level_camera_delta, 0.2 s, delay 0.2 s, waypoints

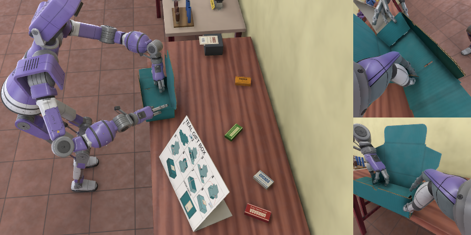R -176 1548 1251, 14 79 60, 90 -35 24, 85, tips 16 12 126, 19 71 127, 4 153 102, -12 101 122. L -143 1588 1508, -1 97 25, -16 -25 95, 26, tips 12 -43 123, 22 -55 124, 3 -114 122, -13 -107 121. Base. Camera 2399, -1 79 62, 100 2 0

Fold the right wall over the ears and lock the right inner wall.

R500505502500499501494t508508494i498499500m500501499r499495498 L497511504503501503486t500484493i499509497m502508504r500500500 B501500500
